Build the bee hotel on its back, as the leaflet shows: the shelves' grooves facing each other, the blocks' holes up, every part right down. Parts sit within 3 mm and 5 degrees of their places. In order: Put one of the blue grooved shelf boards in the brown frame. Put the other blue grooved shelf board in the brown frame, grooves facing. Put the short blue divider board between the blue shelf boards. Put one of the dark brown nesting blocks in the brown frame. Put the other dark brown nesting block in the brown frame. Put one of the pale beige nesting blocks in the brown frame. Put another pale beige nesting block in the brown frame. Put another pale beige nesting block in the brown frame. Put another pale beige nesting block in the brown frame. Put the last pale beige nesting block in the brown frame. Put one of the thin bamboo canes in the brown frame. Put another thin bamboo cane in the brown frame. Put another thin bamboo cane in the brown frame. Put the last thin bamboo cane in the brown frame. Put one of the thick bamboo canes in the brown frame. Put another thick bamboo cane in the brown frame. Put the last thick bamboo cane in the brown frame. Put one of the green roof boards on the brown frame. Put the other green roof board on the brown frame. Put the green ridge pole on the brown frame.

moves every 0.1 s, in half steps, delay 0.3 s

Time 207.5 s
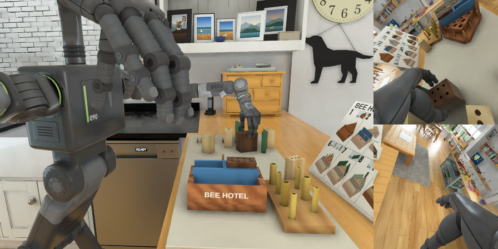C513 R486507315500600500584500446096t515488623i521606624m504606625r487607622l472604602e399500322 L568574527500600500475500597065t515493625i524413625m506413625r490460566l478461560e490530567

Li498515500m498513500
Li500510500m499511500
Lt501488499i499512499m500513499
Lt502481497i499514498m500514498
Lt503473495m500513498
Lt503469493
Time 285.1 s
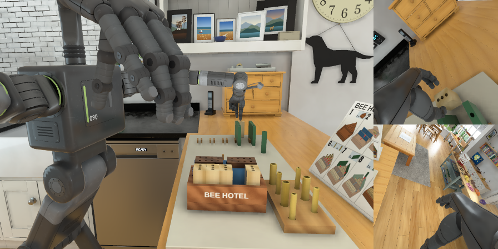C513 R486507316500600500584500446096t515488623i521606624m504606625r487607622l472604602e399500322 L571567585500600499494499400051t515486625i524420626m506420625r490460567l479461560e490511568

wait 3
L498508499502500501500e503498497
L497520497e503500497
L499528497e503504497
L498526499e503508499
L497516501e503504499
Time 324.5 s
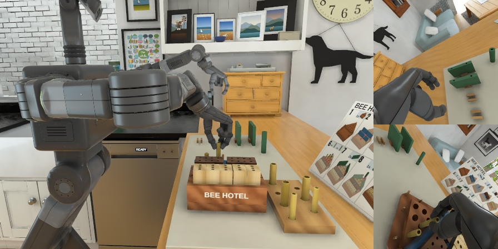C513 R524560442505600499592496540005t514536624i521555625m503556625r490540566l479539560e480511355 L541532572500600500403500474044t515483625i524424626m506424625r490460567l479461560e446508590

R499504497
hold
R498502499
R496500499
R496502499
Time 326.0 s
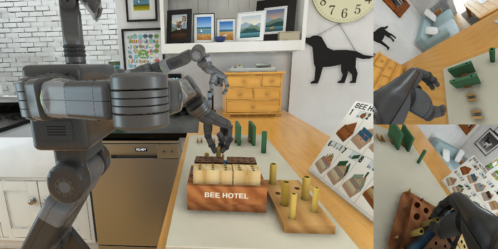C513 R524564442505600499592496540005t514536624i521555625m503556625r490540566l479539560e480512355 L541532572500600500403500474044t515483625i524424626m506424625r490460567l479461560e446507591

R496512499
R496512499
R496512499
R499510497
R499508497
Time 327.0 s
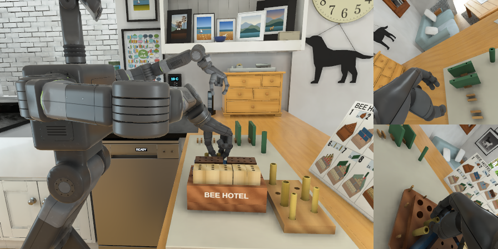C513 R524569442505600499592496540006t514535624i521556626m504557626r490540566l479539560e480515355 L541532572501600500403500474044t515483625i524424626m506424625r490460567l479461560e446507591

Ri500500499m499501500
Rt500499499i500502499m500502499
Rt500498500i500503500m500503500
Rt500496500i499505500m500505500
R499494497t501495500i501507500m501507500
R499480497i502506501m502505500
R499466497m503503500
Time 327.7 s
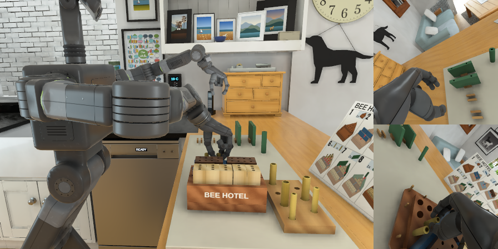C513 R524569442505600499592496540012t514532624i521559625m503560626r490540566l479539560e480515355 L541532572500600500403500474044t515483625i524424626m506424625r490460567l479461560e446507591

R496458499i502501500
R496460499i501500500
R496474499t500500501
hold
R499496497
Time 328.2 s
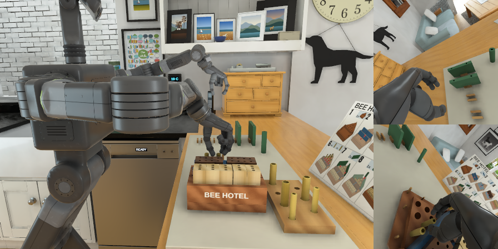C513 R524563442505600499592496540021t515529624i523565625m506565626r490540566l479539560e480511355 L541532572500600500403500474044t515483625i524424626m506424625r490460567l479461560e446507591

hold
hold
R507496486500504500500t500496500i500504500m500504500
R517494470500508500500
R534494446500514500500
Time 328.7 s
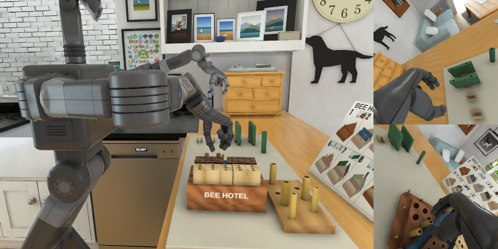C513 R524561442505600499592496540022t515529625i523565626m506565626r490540566l479539560e480511355 L541532572500600500403500474044t515483625i524424626m506424625r490460567l479461560e446507591

R545494427502518501500
R555496411501520503500
R561496407501522503500
R563496406501522503500
R564498404501524503500
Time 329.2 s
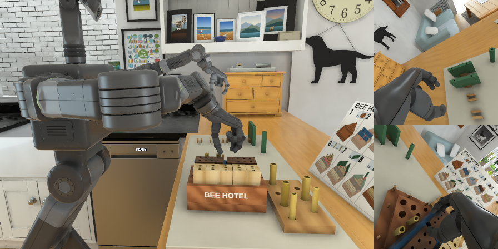C513 R534560427503600499596497528029t515525625i523569626m506569626r490540566l479539560e475511349 L541532572501600500403500474044t515483625i524424626m506424625r490460567l479461560e446507591

R562498403501524503500
R561500405500524500500
R562502403500524500500
R560510404502522501500
R556516409502520501500
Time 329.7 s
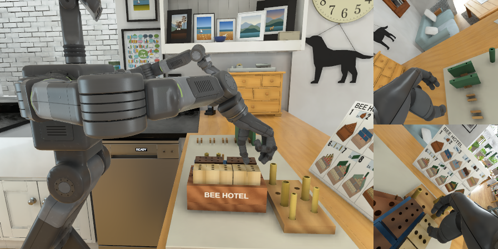C513 R550561404501600499600499508030t515525625i523569626m506569626r490540566l479539560e471511344 L541532572500600500403500474044t515483625i524424626m506424625r490460567l479461560e446507591

R550520420502518501500
R535524444500514500500
R518524468500508500500
R505516487
R499506496
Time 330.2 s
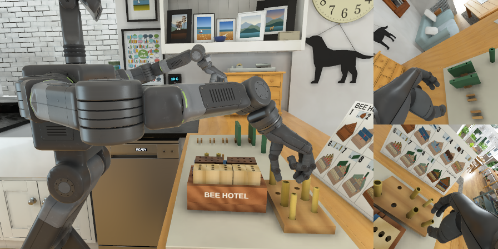C513 R561565387499600501600501494030t515525625i523569626m506569626r490540566l479539560e471514344 L541532572500600500403500474044t515483625i524424626m506424625r490460567l479461560e446507591

hold
hold
R497514501500502500500
R497528503
R497538501
R498534499
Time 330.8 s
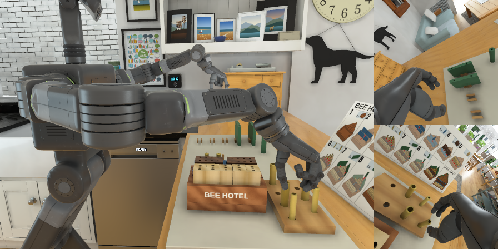C513 R562567386500600500600500493030t515525625i523569626m506569626r490540566l479539560e471515344 L541532572501600500403500474044t515483625i524424626m506424625r490460567l479461560e446507591

R497522497
hold
R499498497
hold
hold
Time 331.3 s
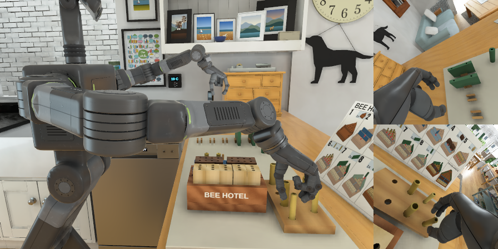C513 R562575386499600500600501492030t515525625i523569626m506569626r490540566l479539560e471518345 L541532572500600500403500474044t515483625i524424626m506424625r490460567l479461560e446507591

Rt501512500i498491501m498490501
hold
Ri498491500m498489500
Ri499493499m500493499
hold
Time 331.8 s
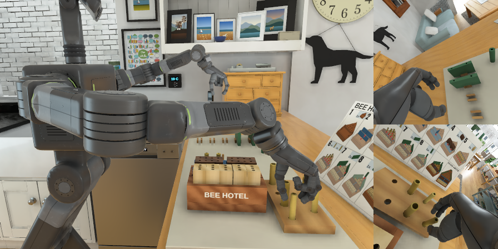C513 R562575386499600500600501492012t516534625i522562627m504561627r490540566l479539560e472518345 L541532572500600500403500474044t515483625i524424626m506424625r490460567l479461560e446507591

Rt500502499i500495499m500496498
Rt500504498i500494498m500495497
Rt500506498i500493497m500495497
Rt500508497i499493497m500495497
Rt500510497i499493497
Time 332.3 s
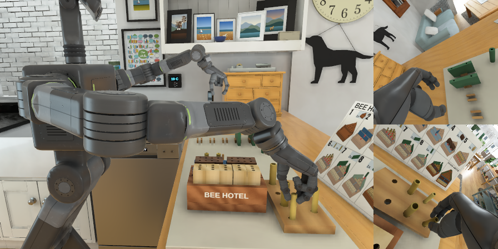C513 R562575386499600500600501492007t516534625i521556626m504556625r490540566l479539560e472518345 L541532572500600500403500474044t515483625i524424626m506424625r490460567l479461560e446507591

Rt500512496i499495497m501497498
hold
hold
R496482499
R496460499
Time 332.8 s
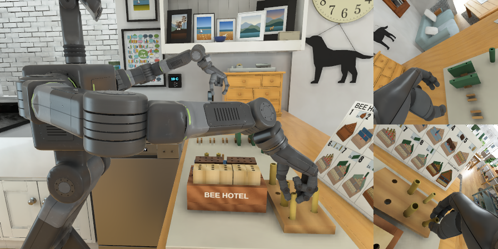C513 R562575386499600500600501492005t515535624i521555624m504556624r490540566l479539560e472518345 L541532572500600500403500474044t515483625i524424626m506424625r490460567l479461560e446507591

R498430499t499502501i500498501m499499502e499462497
R497408501t499503501i500495500 Le503500499
R488396515500496500500t499504501i499492499
R479392535500490500500t500507499i499494499m500497500
R467410558500484500500t501509497m501497498
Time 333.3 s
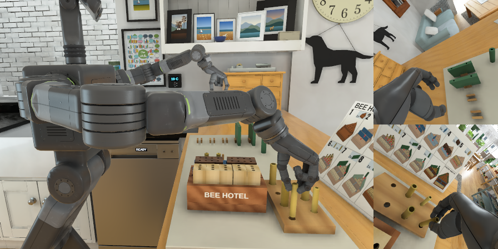C513 R562564386500600500600500492007t515535625i521556626m503557627r490540566l479539560e471512345 L541532572500600500403500474044t515483625i524424626m506424625r490460567l479461560e446508591

R459426574500480500500t502512494i500498498m501496496
R449450588500476500500
R447468596500476500500
R445484601500474500500t500501500i500500499m500498499
R442494603500474500500t500501501m501497499
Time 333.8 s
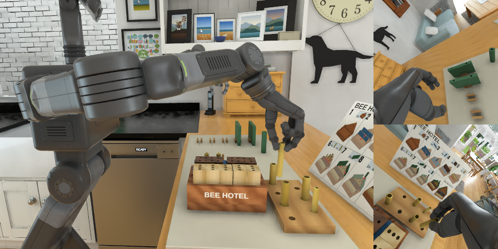C513 R555544401500600500600500505005t515536624i521556625m504557626r490540566l479539560e471503346 L541532572500600500403500474044t515483625i524424626m506424625r490460567l479461560e446508591

R442500603500472500500i500499500m501495499
R444500599500474500500t500505501m501494499
R445502595501474503500t500507500i499496501
R450504586501476503500t500509498i499496500m500494498
R462508565502482501500
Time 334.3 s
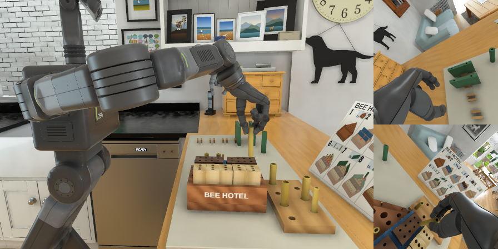C513 R540542428500600499596500529007t515534626i521556626m504556626r490540566l479539560e476502352 L541532572500600500403500474044t515483625i524424626m506424625r490460567l479461560e446508590

R474508544500488500500t499503497i501503500m499500499
R486504521t499504495i502508501m500500498
R494500506t499503494i502509500m500501497
Rt499506494i501504500m500499497
Rt499506497i499496499m500497497
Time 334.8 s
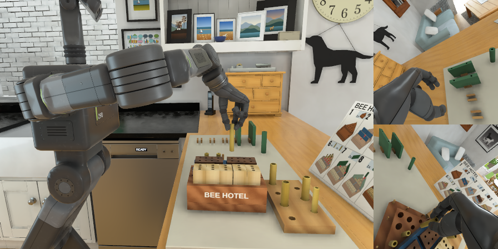C513 R534544441500600499592501540007t515536624i522559627m504557626r490540566l479539560e480502358 L541532572500600500403500474044t515483625i524424626m506424625r490460567l479461560e446507590

Rt499506501i499493499m501494498
hold
hold
R497500497500500494500
R495500496498498487500i499495498m500496501
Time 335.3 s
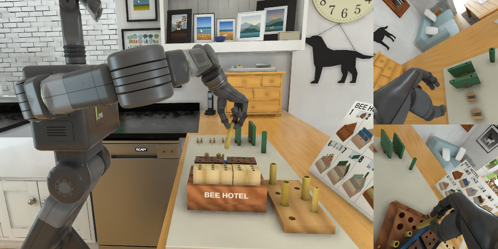C513 R534544441499600499592501540006t515537623i522558626m504558625r490540566l479539560e480502358 L541532572501600500403500474044t515483625i524424626m506424625r490460567l479461560e446507590

R492502497495498477500i498493498m499495501
R490506499494498470500i498491497m499492500
R490520499494498470500i498490497m500491499
R492538499495498477500i499490497m501491497
R496556499498500487500i500492497m502493495
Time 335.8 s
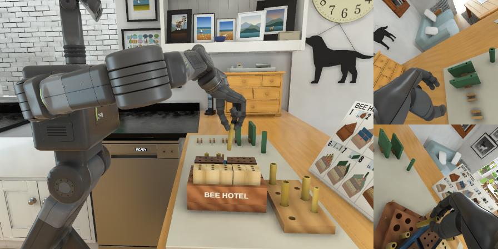C513 R533545440513599497591490541005t514536624i520556626m503556627r490540566l479539560e479502356 L541532572500600500403500474044t515483625i524424626m506424625r490460567l479461560e446507590

R497566497
R497562497
R499548497
R498526499
hold
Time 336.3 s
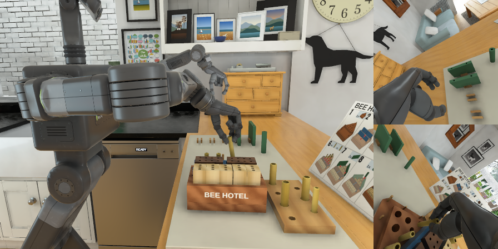C513 R533558440523597495589481541005t514533624i520553625m504554626r490540566l479539560e480510355 L541532572500600500403500474044t515483625i524424626m506424625r490460567l479461560e446508590

hold
R497498497
hold
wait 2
R500496500498500506500
R502496501496500511500
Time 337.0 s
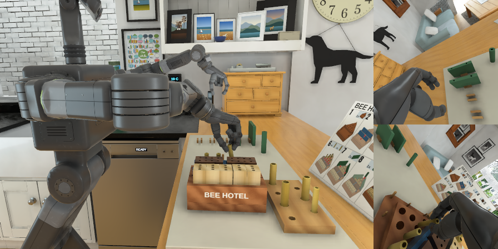C513 R533561441523597495589481541005t514533624i520553625m504554626r490540566l479539560e480512355 L541532572500600500403500474044t515483625i524424626m506424625r490460567l479461560e446507590

R503494503492500516500
R502494505492500523500
R502494505493500521500
R503494503495500515500
R500496500497500508500
hold
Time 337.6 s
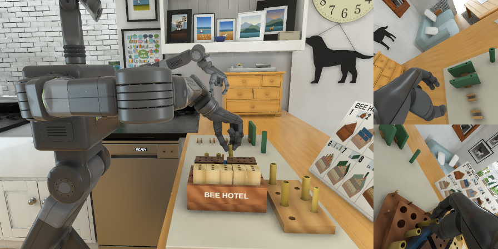C513 R534561441511599490591494542005t514533624i520553625m504554626r490540566l479539560e483508360 L541532572500600500403500474044t515483625i524424626m506424625r490460567l479461560e446507590

R497498497
R497498497500500500500
hold
hold
hold
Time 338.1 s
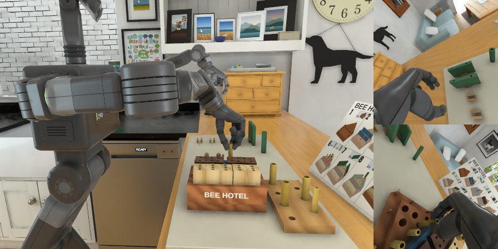C513 R534560442506599488591499542005t514533624i520553625m504554626r490540566l479539560e483508361 L541532572501600500403500474044t515483625i524424626m506424625r490460567l479461560e446507590

R499498497
R501500498501500503500
R501502498
R499504497
R497504497
hold
R499502497
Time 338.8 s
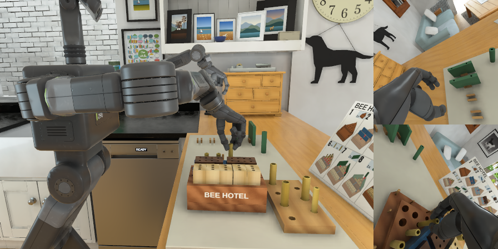C513 R534561442505599489591500542005t514533624i520553625m504554626r490540566l479539560e483508361 L541532572500600500403500474044t515483625i524424626m506424625r490460567l479461560e446507590

hold
R498502499
R496502499
hold
R497502497
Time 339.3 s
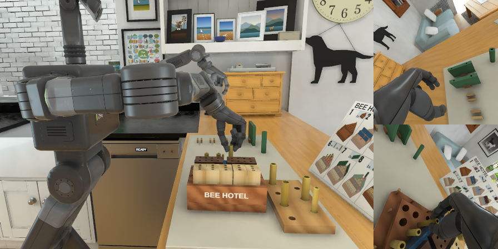C513 R534562441505599489591501542005t514533624i520553625m504554626r490540566l479539560e483508361 L541532572500600500403500474044t515483625i524424626m506424625r490460567l479461560e446507590

hold
R499502497
R499504497
R498508499
R498510499
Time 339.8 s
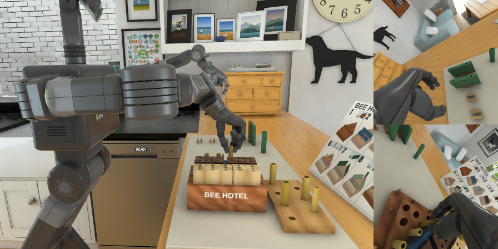C513 R534563441505599489591500542005t514533624i520553625m504554626r490540566l479539560e483509361 L541532572500600500403500474044t515483625i524424626m506424625r490460567l479461560e446507590

R496510499e501500503
R497510497e500498500
R497510497
R499510497
R499510497
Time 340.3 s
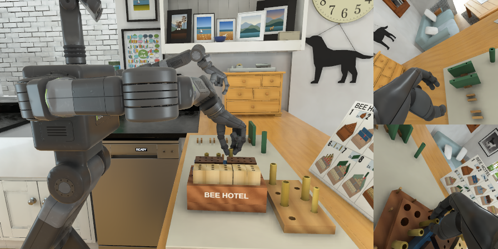C513 R534565441504599489591501542005t514533624i520553625m504554626r490540566l479539560e483509361 L541532572500600500403500474044t515483625i524424626m506424625r490460567l479461560e446507590

R498512499
R498512499
R496510499
R497504497
R497502497
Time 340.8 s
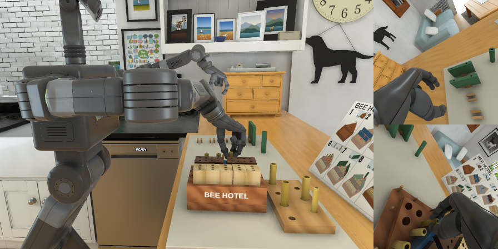C513 R534568442505599489591500542005t514533624i520553625m504554626r490540566l479539560e484511361 L541532572501600500403500474044t515483625i524424626m506424625r490460567l479461560e446508590

R499498497
hold
hold
hold
hold
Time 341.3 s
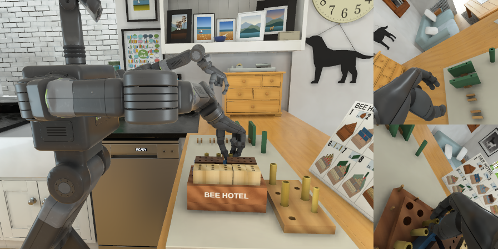C513 R534569442505599489591501542005t514533624i520553625m504554625r490540566l479539560e484511361 L541532572500600500403500474044t515483625i524424626m506424625r490460567l479461560e446508590

hold
R497498497t500506499i501502501m500501500
R497496497t500501500i500501500
Rt500499500
Rt500498500i499500499m500500499
Rt500497500i499501500m500501500
Rt500497500i499502500m500502500
Rt501494500i500509501m500509500
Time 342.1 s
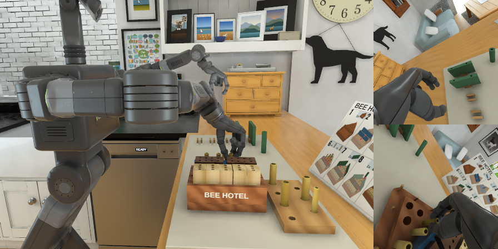C513 R534569441505599489591501542009t514531625i520554625m504556626r490540566l479539560e484511361 L541532572500600500403500474044t515483625i524424626m506424625r490460567l479461560e446508590

R498496499t501496500i502509501m501508500
R499482497t501499500i503507501
R499468497t501502500i503503500m502502500
R499458497
R496460499
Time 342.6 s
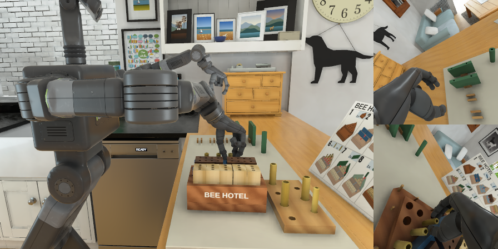C513 R534568441505599489591501542023t514526625i521564626m505565626r490540566l479539560e484511361 L541532572500600500403500474044t515483625i524424626m506424625r490460567l479461560e446508590

R496472499i501501500
hold
hold
hold
R509496486502502501500t500496500i500504500m500504500
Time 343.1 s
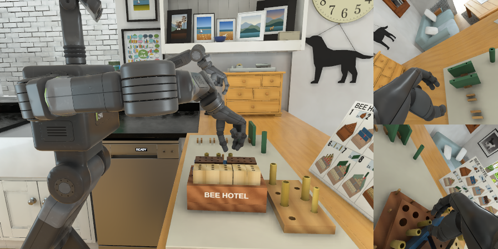C513 R534561441505599489591500542022t515528625i523565626m506565626r490540566l479539560e483507361 L541532572501600500403500474044t515483625i524424626m506424625r490460567l479461560e446508590

R520494473502506501500
R540494453504514501500
R554494437504518501500
R565496424506522502500
R572496417506524500500
